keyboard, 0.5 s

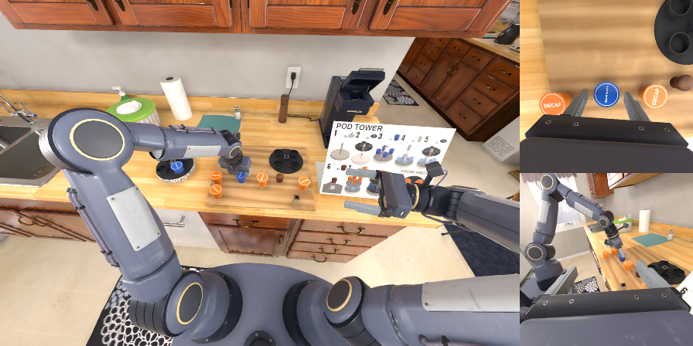R 243 386 266, -93 18 33, 35 7 93, 110. L -86 569 470, 6 96 29, 98 0 -22, 66. Base. Camera 1549, 0 77 63, 100 0 0

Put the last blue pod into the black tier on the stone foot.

L> d2 f14 w1 x19
